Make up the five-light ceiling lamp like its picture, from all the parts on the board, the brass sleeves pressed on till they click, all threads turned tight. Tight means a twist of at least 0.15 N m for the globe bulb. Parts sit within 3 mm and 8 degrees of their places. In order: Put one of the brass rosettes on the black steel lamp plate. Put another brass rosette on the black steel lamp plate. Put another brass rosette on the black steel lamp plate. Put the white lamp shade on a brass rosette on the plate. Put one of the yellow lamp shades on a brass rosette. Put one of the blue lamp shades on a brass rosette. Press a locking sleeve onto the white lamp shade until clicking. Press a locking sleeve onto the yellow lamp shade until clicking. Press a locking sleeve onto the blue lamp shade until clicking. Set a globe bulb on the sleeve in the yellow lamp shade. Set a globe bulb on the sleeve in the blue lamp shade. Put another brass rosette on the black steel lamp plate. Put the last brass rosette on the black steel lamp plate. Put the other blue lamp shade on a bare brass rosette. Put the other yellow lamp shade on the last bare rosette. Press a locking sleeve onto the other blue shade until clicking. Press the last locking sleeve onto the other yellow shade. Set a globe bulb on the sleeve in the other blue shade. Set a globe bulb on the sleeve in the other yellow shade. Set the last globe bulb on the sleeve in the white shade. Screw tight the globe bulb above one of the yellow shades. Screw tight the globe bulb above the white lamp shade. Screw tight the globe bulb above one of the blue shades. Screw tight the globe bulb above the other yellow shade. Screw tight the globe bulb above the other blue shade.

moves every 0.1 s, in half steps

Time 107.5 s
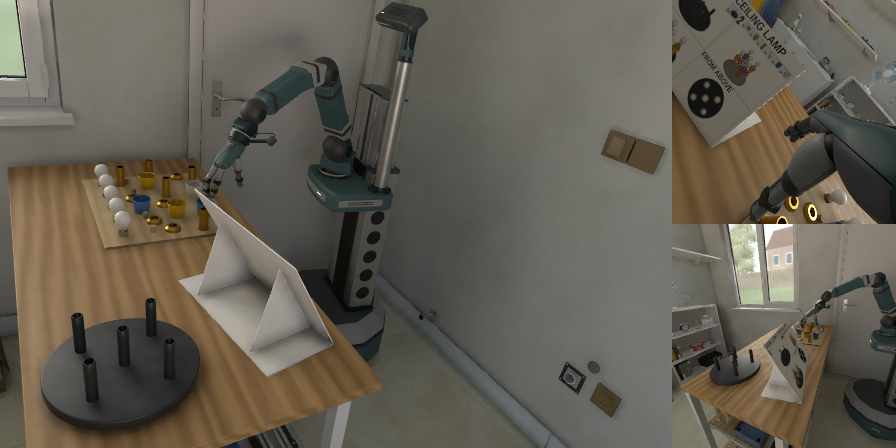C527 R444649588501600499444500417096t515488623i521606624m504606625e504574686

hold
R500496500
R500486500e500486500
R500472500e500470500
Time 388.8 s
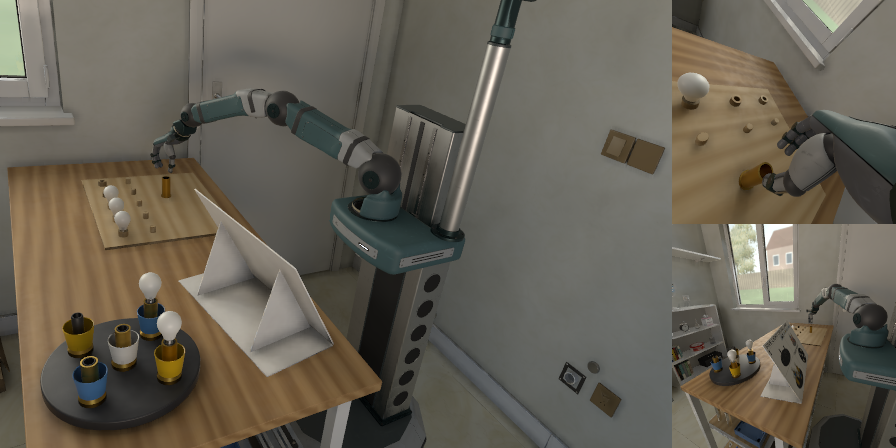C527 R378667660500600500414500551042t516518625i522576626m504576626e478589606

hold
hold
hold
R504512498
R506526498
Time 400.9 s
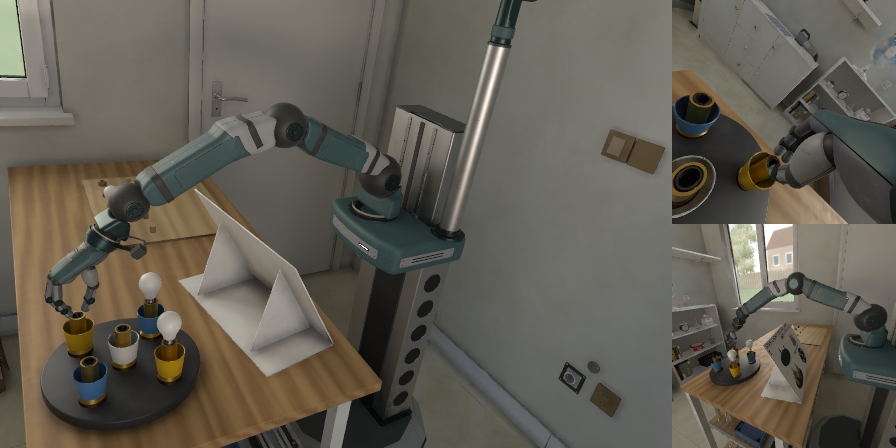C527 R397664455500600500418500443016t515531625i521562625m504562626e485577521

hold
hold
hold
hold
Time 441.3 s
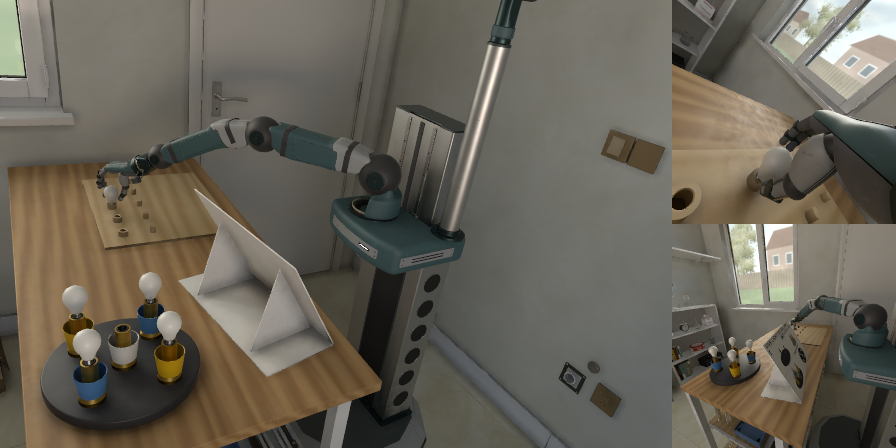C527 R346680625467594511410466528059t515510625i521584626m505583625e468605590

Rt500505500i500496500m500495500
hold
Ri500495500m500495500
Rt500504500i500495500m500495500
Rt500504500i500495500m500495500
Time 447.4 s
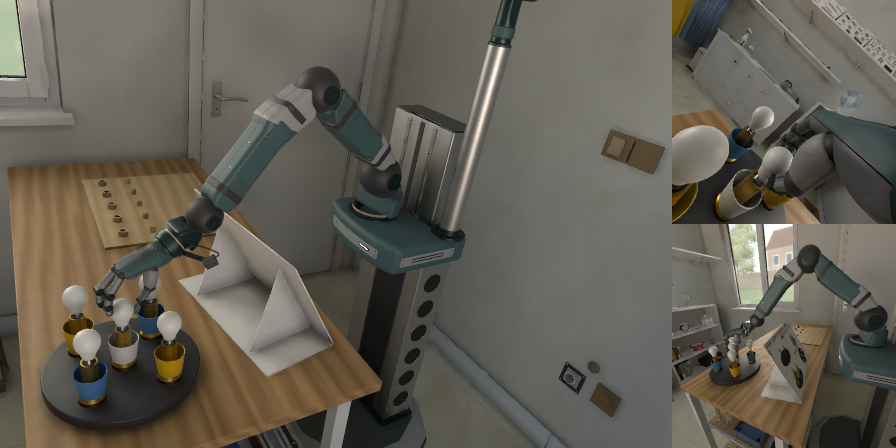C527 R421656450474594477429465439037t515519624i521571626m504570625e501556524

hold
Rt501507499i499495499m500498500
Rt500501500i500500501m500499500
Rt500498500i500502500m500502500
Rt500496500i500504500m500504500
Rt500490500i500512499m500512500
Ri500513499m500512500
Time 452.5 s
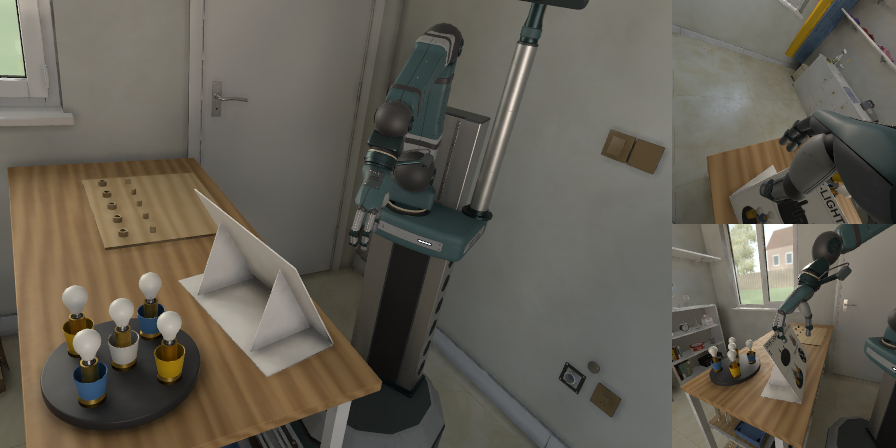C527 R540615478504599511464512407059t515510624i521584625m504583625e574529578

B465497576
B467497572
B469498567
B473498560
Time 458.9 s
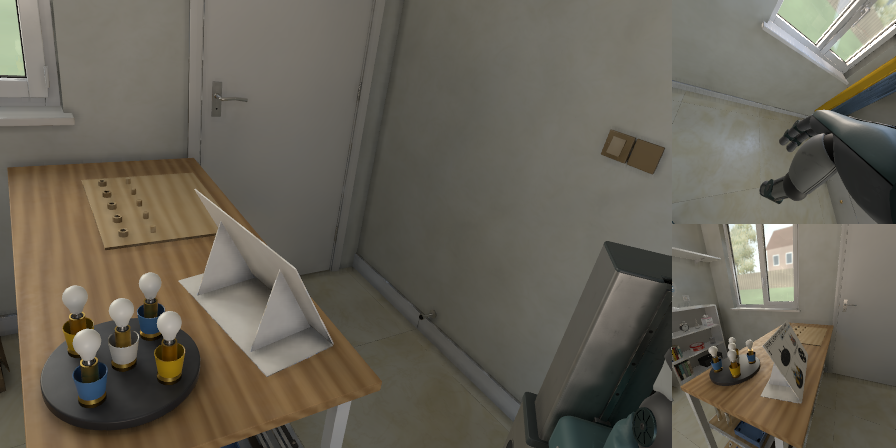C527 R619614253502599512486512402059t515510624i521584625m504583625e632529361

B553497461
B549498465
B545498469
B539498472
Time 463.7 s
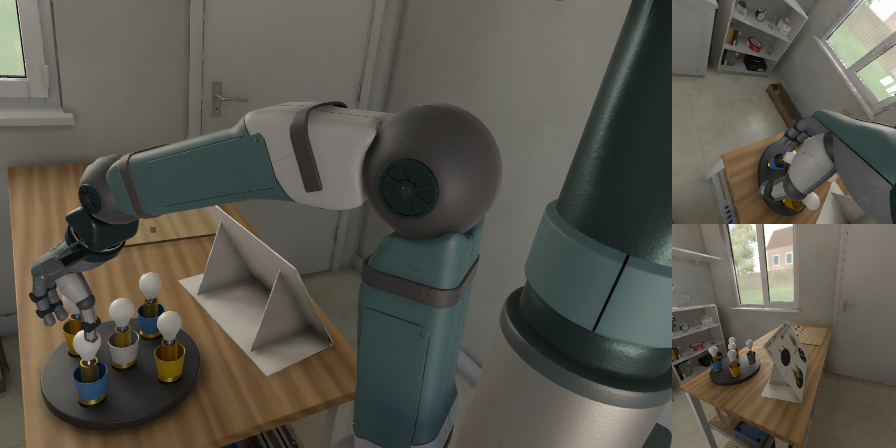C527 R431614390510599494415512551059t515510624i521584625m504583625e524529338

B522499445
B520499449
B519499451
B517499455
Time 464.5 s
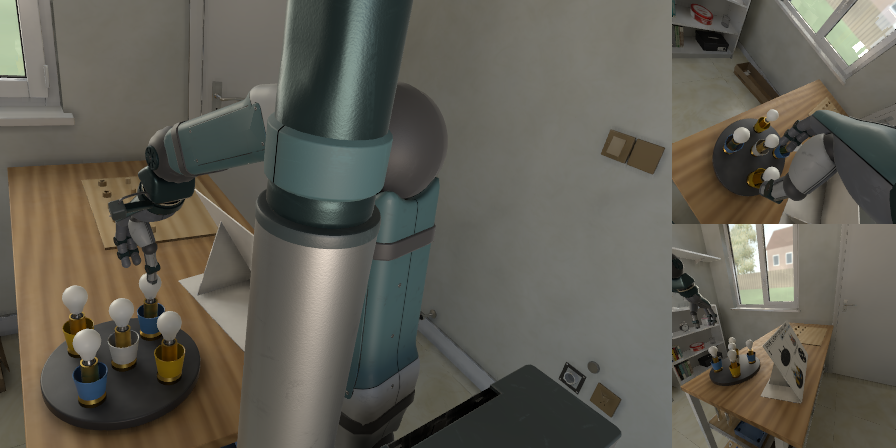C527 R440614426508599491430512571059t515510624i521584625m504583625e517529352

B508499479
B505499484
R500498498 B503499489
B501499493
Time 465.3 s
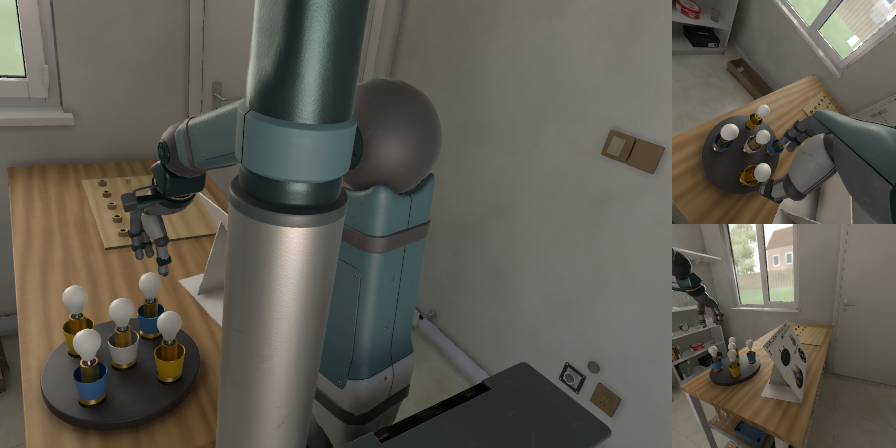C527 R443614431508599491433512574059t515510624i521584625m504583625e517529355

hold
hold
R500502502502494496500t500502500i500498500m500499500 B500500500
R500504504505482490500t501505500i500497500
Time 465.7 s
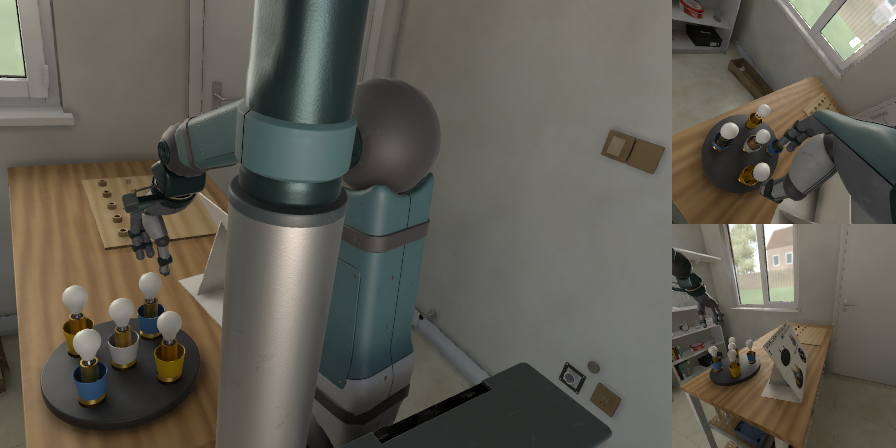C527 R443614431510599493431512571058t515510624i521583625m504583625e516529355

R498514504509456476500t500501500i499500500m501500500
R498524502514430465500i499500500m501500500
R496530504516410459500t500499500i500501500
R498534504516400457500
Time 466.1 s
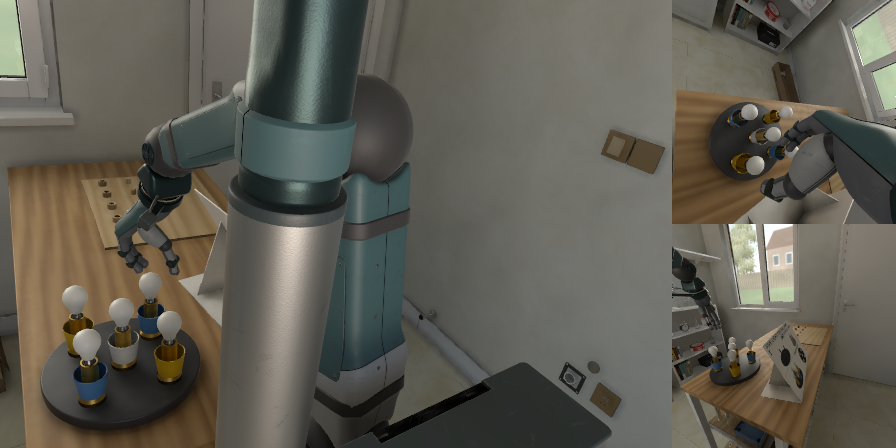C527 R443619433534593515408528528056t515512624i521583625m505583625e512529360

R500534504514396457500i501500500
R504534506512394459500
R508532508510392462500
R509532512508390464500
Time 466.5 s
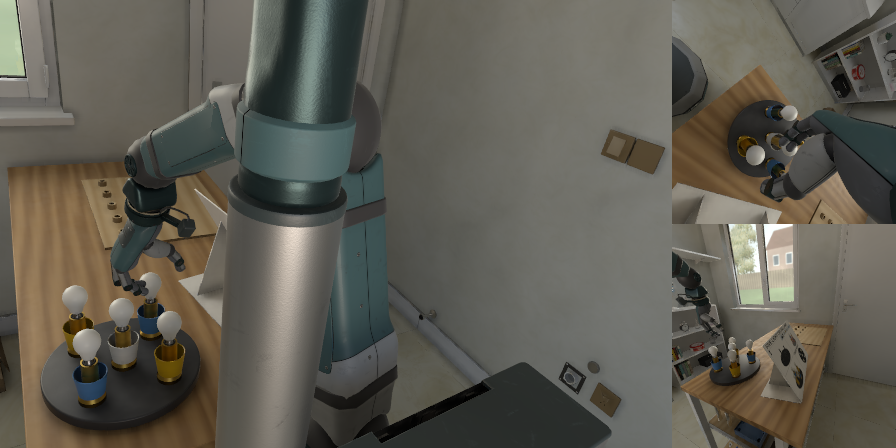C527 R444626436532579552426555462056t515512624i521583625m505583625e505531366

R511530517506392466500
R515530521504390470500
R517530523499390472500
R517530521495390474500
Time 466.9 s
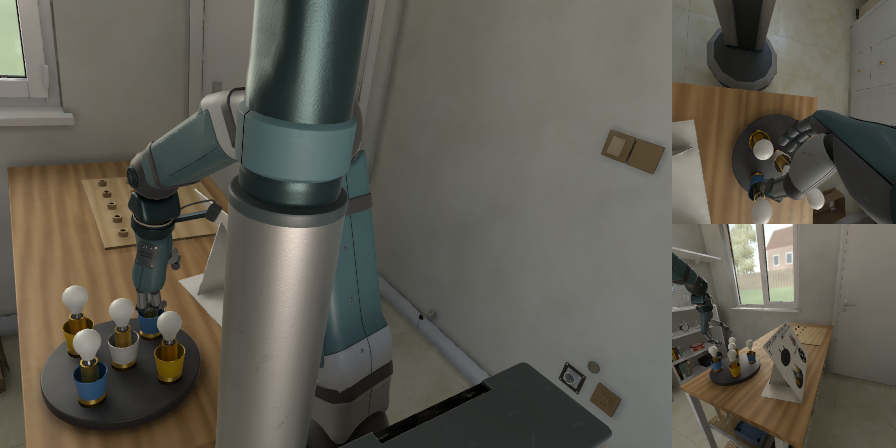C527 R446633440498575567488566426056t515512624i521583625m505583625e501533370

R513530519493396480500
R511528515491406484500
R507524510493434490500
R504520504496464496500
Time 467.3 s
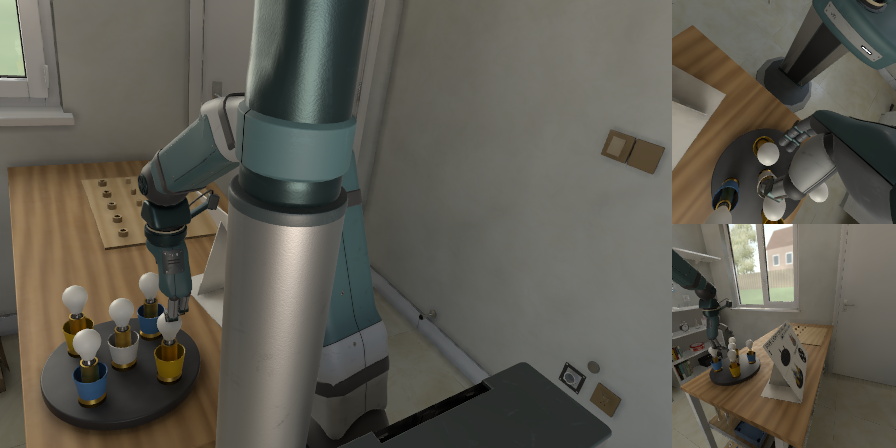C527 R447639443470580553539561431056t515512624i521583625m505583625e499535375

R500512502498486498500
R500502500
R500498500500500500500
hold
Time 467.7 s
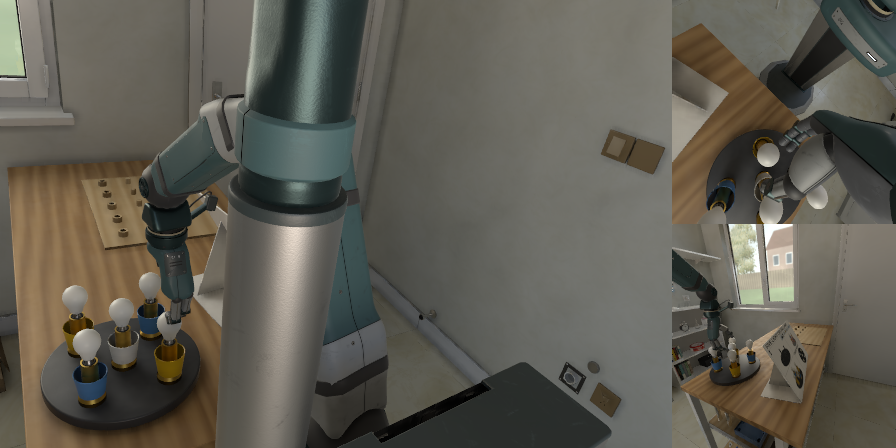C527 R447639442469580551542560432056t515512624i521583625m505583625e498535376

R500502500
R500512500t500505500i500497500m500499500
R502522500t500502500i500498500m499498500
R502538500t500505500i500497500
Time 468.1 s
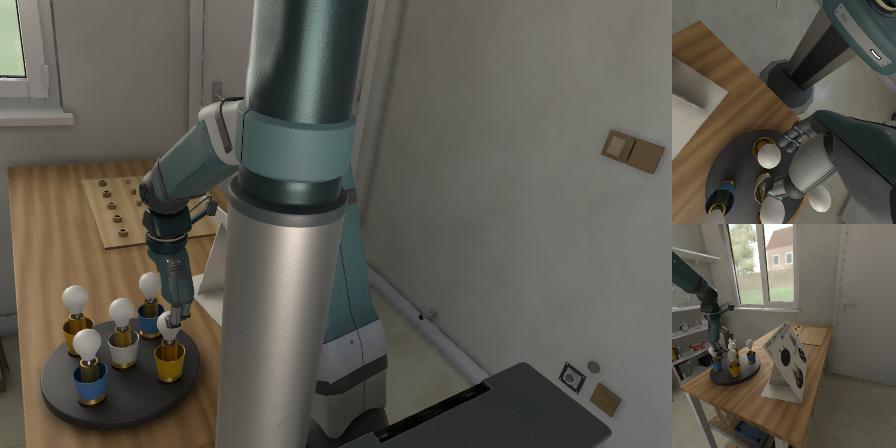C527 R447643443469580551542560432052t515514624i521581625m504582625e497535377

R502550500t500499500i500499500m500498500
R500556500
R500552500
R498538504
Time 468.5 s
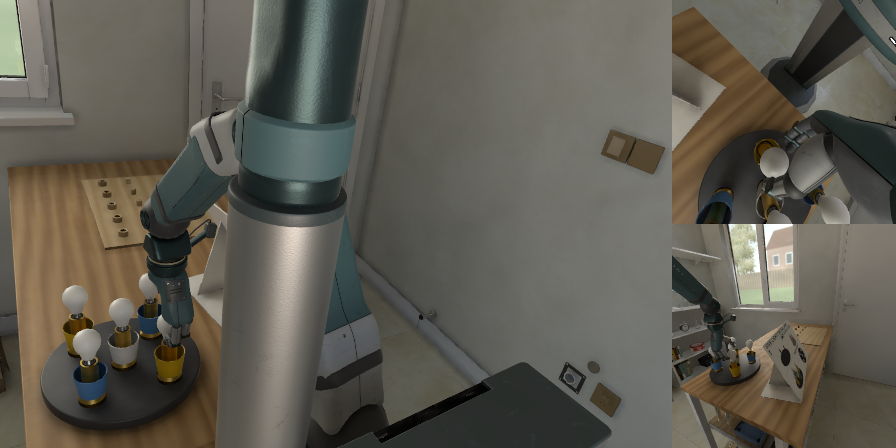C527 R447654443469580551542560432051t515514624i521580625m504580625e493538382

R496524506
R498512506
hold
hold
hold
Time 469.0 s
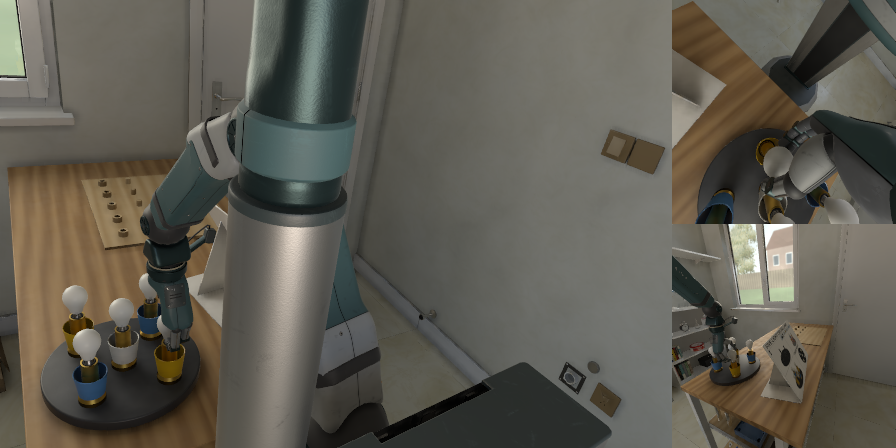C527 R446656444469580551542560432052t515513624i521580625m504580625e492540384

Rt500505500i500495500m500495500
hold
Ri500495500m500495500
Rt500504500i500495500m500495500
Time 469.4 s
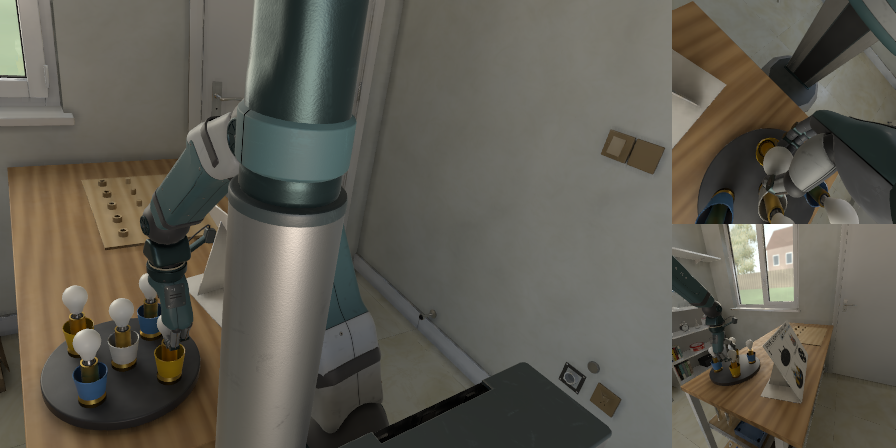C527 R446656444469580551542560432042t515518624i521575626m504575625e492540384

Rt500504500i500495500m500495500
Rt500499500i499500500m500495500
Rt500504499i499497499m500500499
Rt501510498i500494498m500499499
Ri500493499
Rm500497500
R500500498502508500500t500510498i499492499m500496499
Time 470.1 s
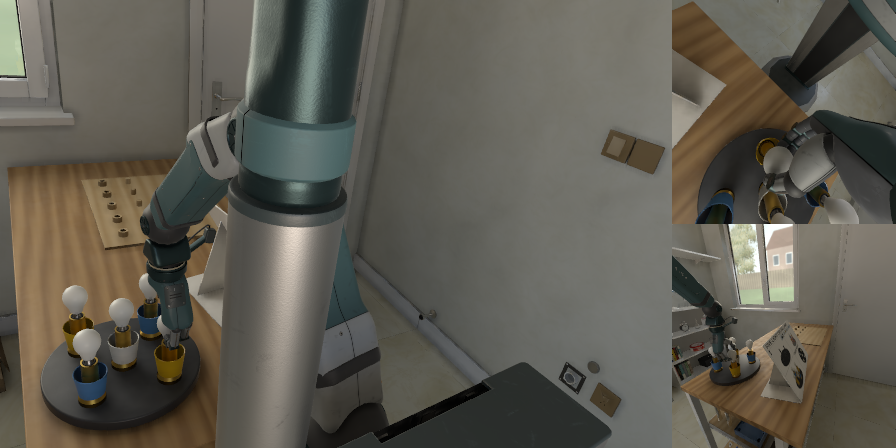C527 R446656444469580551541560431039t515519624i521573625m504573625e492540384

R498504498502520500500t500511498
R494506498500542500500t501512498
R492504498500570500500
R488504497500592500500t502513498
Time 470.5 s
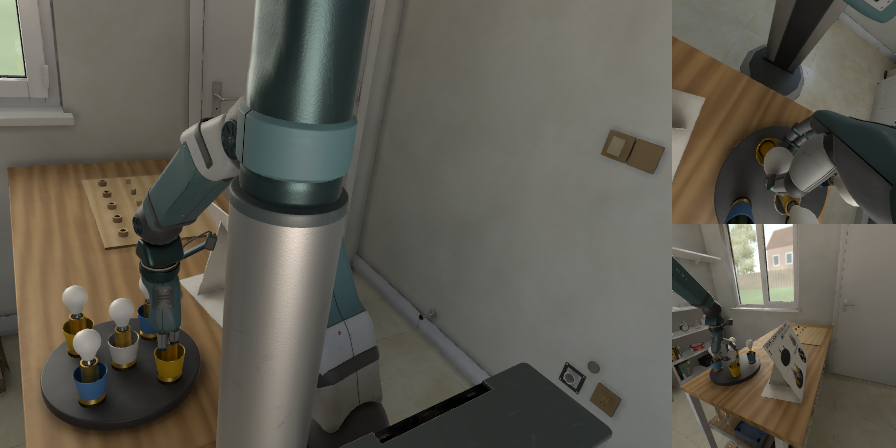C527 R446657443491580560512560421039t514519624i521572625m504573625e490541384

R486504499500604500500
R488504503500612500500
R488504505500614500500
R488504507502614502500
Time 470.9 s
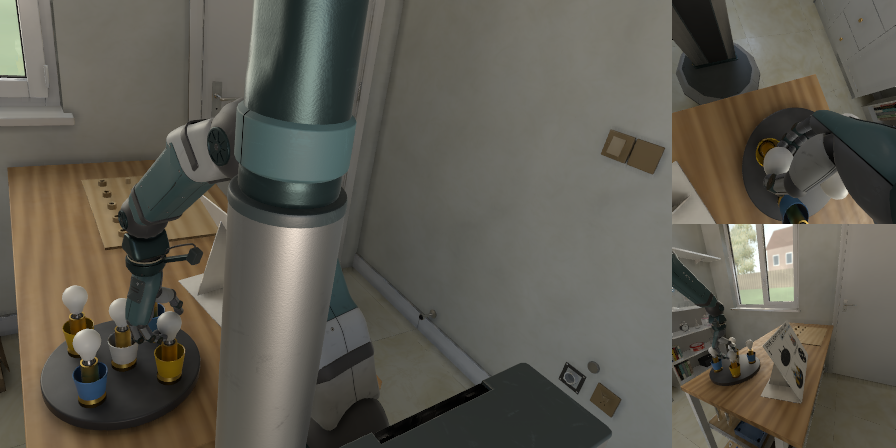C527 R445657443537580547451560437039t515519624i521572625m504572625e486544387

R491504512502614502500
R493504512500614500500
R495504514500614500500
R499504514500614500500
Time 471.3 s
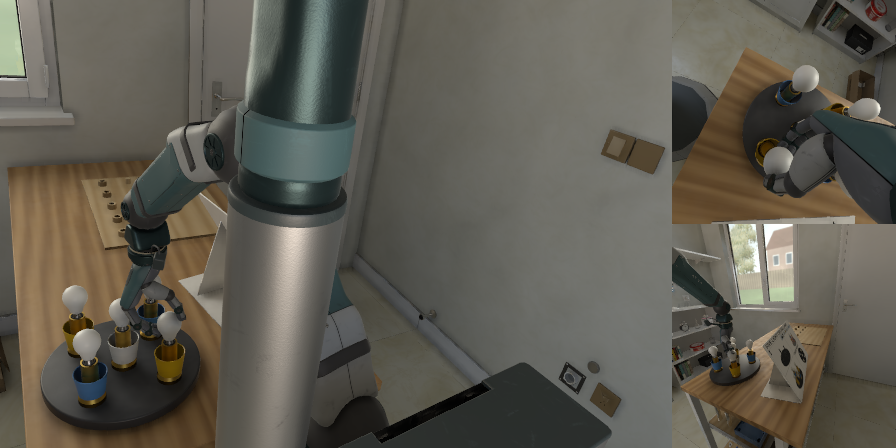C527 R444657444560580504420560495039t515519624i521572625m504572625e484547392

R501504514500614500500
R505504514500614500500
R507504512500614500500
R509504511500614500500
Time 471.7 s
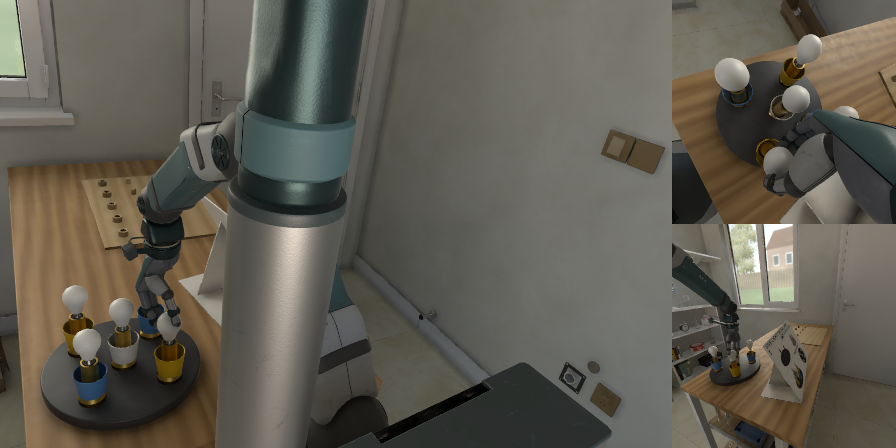C527 R444657445543580458443560556039t515519624i521572625m504572625e486549395

R512504509500614500500
R514504507500614500500
R514504503500614500500
R516504501500614500500
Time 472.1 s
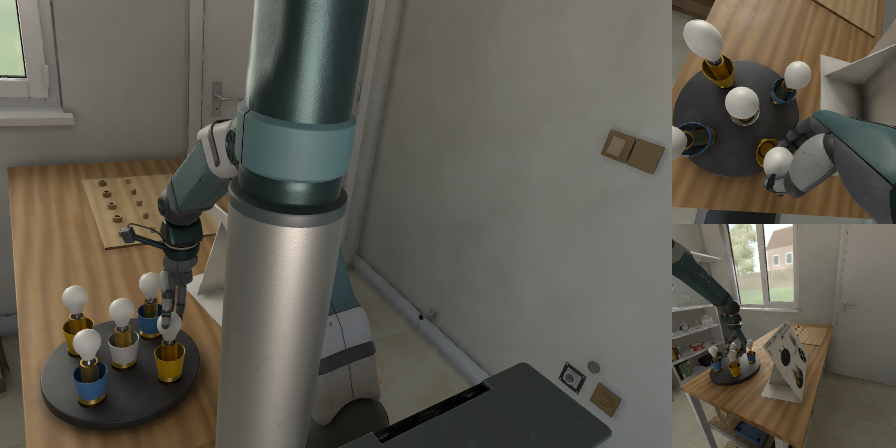C527 R445657445497580440503560580039t515519624i521572625m504572625e490546395

R514504497500614500500
R514504495500614500500
R512504493498612500500
R511504489498614500500
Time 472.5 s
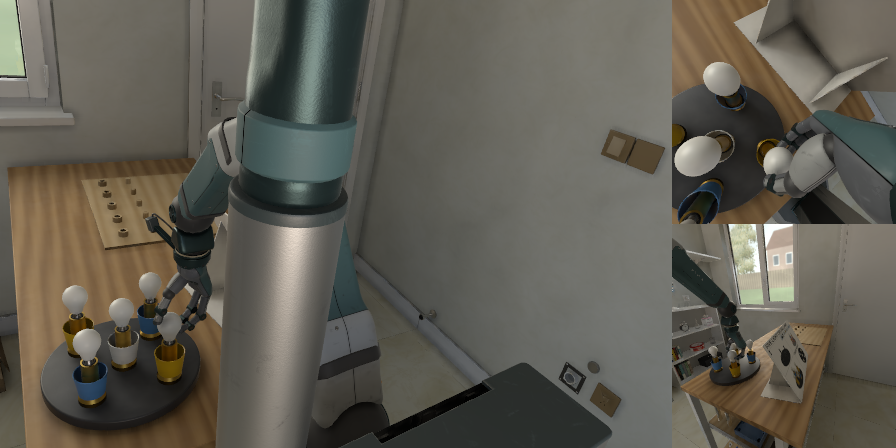C527 R446657445453580462561560552039t515519624i521572625m504572624e493543391

R509504488498614500500
R505504486498614500500
R503504486498614500500
R499504486498610500500
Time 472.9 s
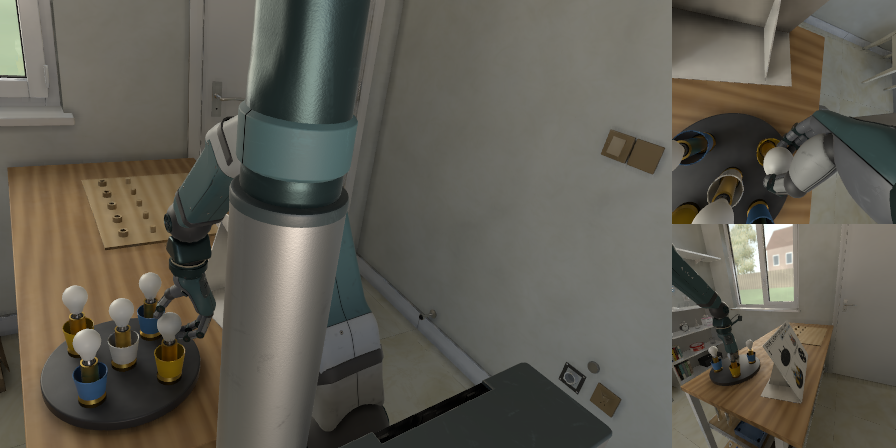C527 R446657445440580509579561489039t515519624i521572625m504572624e494540386

R497504488498602500500
R497504490500584500500
R496504494500558500500
R496504496500532500500
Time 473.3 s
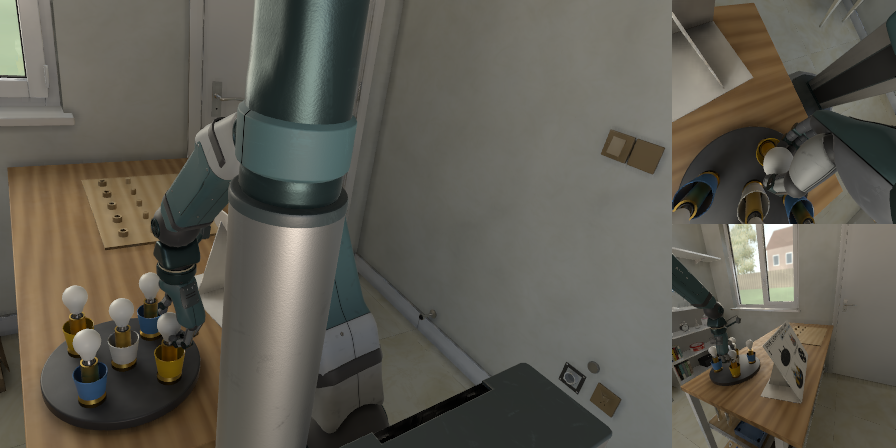C527 R446657444453579538562561450039t515518624i521572625m504572624e493540384

hold
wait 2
R498504500500500500500t500507499i500496499m500499500
Rt499500500i500499500m500500501
Rt500498500i500502500m500502500
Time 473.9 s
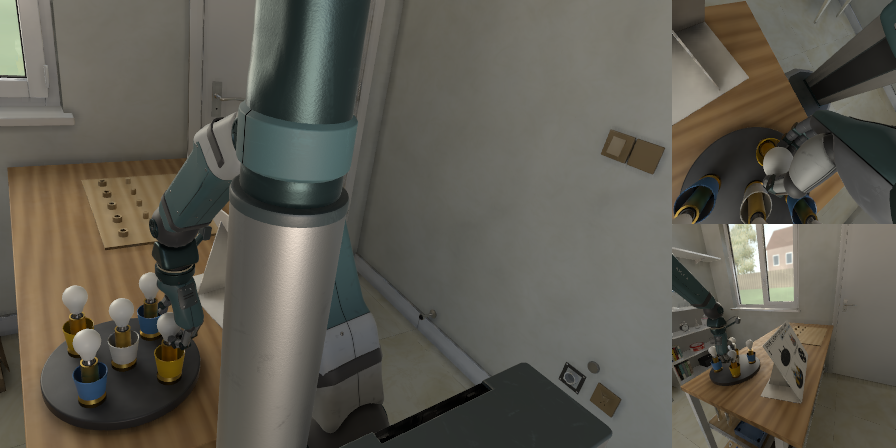C527 R446658444454580539561561449041t515517624i521572625m504573625e493540384

Rt500496500i500505500m500504500
Rt500495500i500508500m500507500
hold
R502498500t500499500
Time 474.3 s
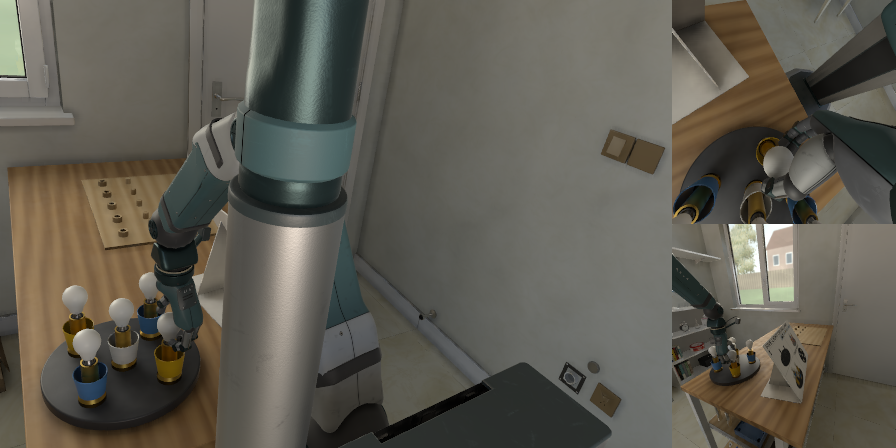C527 R446658444454579539561561449052t515512624i521580625m504579625e493540384

Ri500501500
R502498502500494500500m500501500
R502496502500480500500
R502496504500458500500
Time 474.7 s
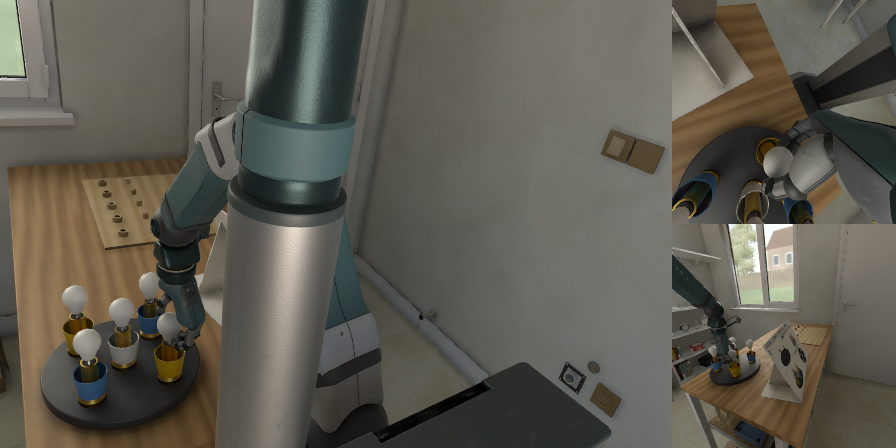C527 R446657444450580534566561455052t515513624i521581625m504580625e493540384

R502496508500430500500
R501498510500408500500
R501500512500396500500
R499500512500390500500
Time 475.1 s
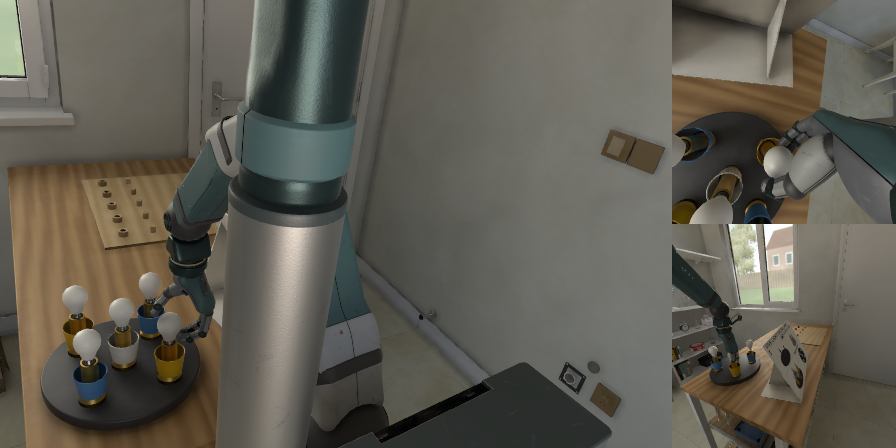C527 R446657445440580495579560508052t515513624i521581625m504580625e494540386

R497500512500388500500
R493500510500386500500
R491500510500386500500
R490500507500386500500
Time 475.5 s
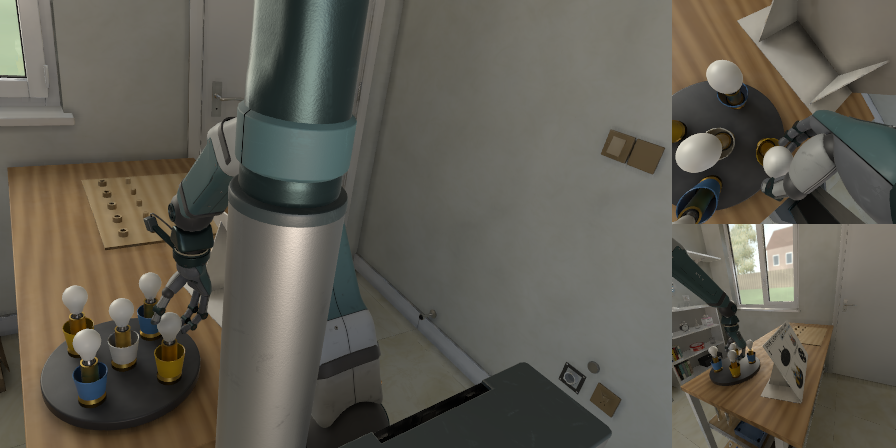C527 R446657445464580451547560564052t515513624i521581625m504580625e493543391

R490500505502388500500
R488500501502388500500
R488500499500388500500
R488500497500388500500
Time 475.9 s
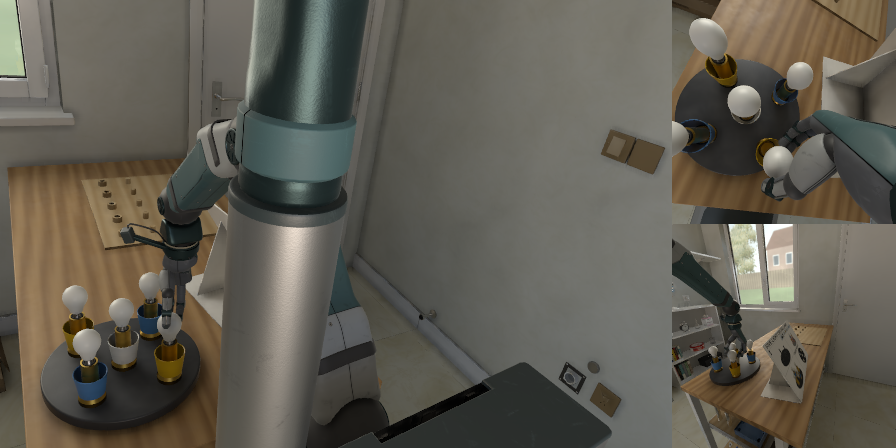C527 R445657445512580441484560578052t515513624i521581625m504580625e490546395

R488500493500388500500
R490500491500388500500
R492500492500388500500
R495500490500386500500
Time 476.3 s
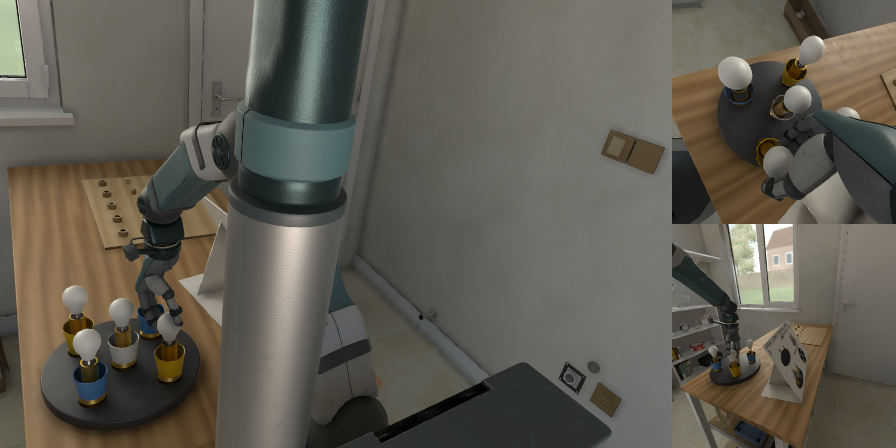C527 R445657445552580470431560541052t515513624i521581625m504580625e486548395

R497500488500386500500
R499500486500388500500
R503500488500388500500
R505500488500388500500
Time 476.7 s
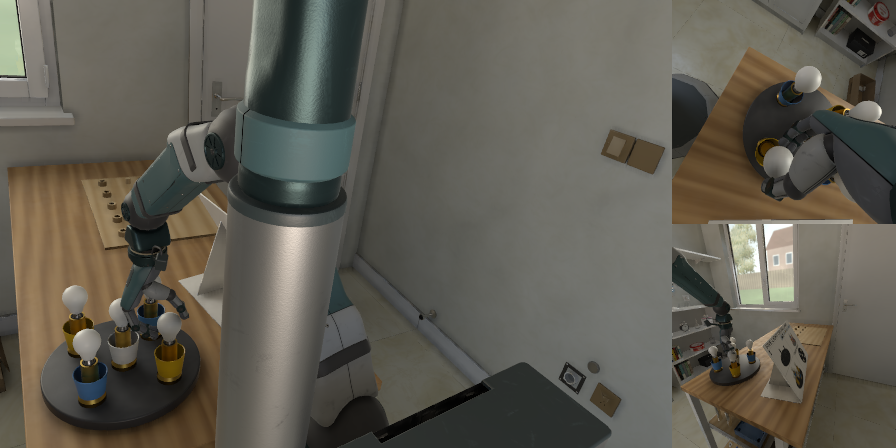C527 R445657444557580519424560476052t515513624i521581625m504580625e484547391

R507500490500388500500
R509500490500388500500
R510500493500388500500
R512500495500388498500
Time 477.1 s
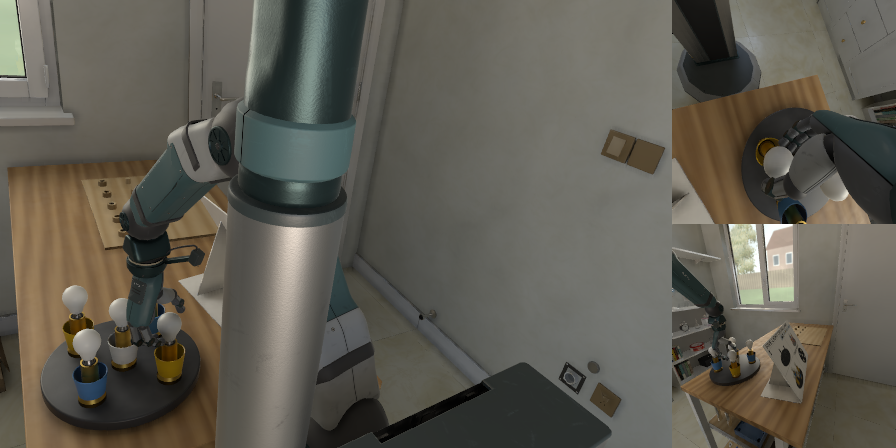C527 R445657443525580555466560428052t515513624i521581625m504580625e486544387

R512498499500386498500
R512500501500390498500
R512500503500400500500
R510500505500418500500
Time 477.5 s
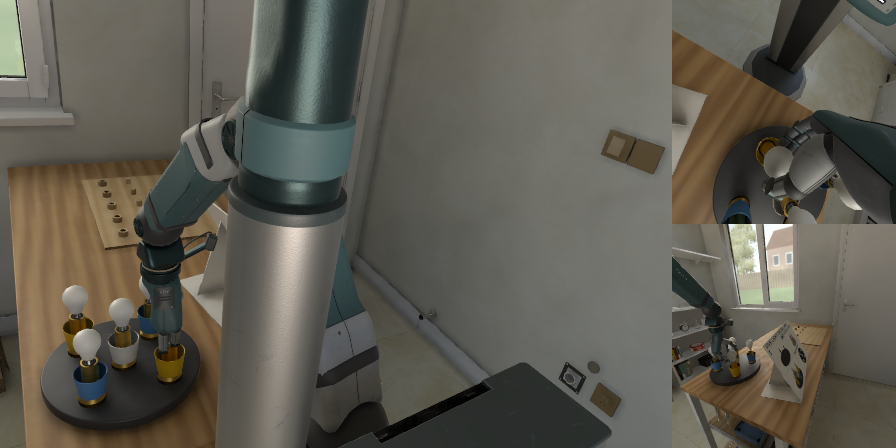C527 R446657444479579557527561425052t515513624i521581625m504580625e490541384

R506500502500444500500
R502500502500470500500
R500500500500488500500
hold
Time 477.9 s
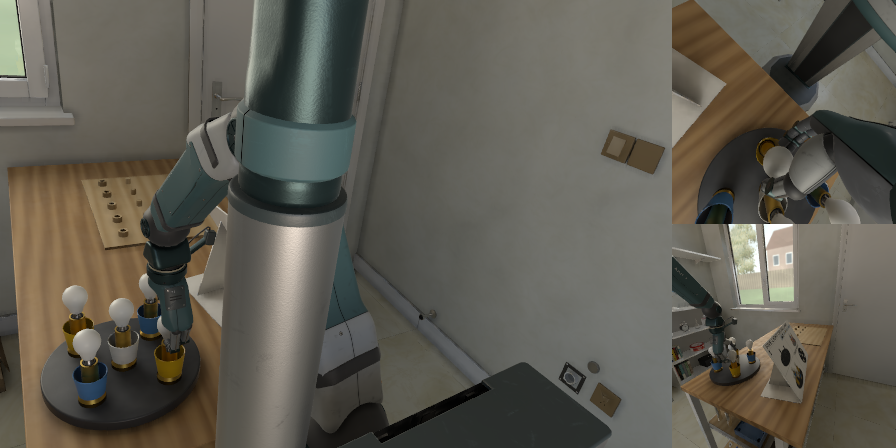C527 R446657444468579552541561432052t515513624i521581625m504580625e492540384

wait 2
Rt500505500i500495500m500495500
hold
Rt500505500i500495500
Rt500504500i500495500m500496500
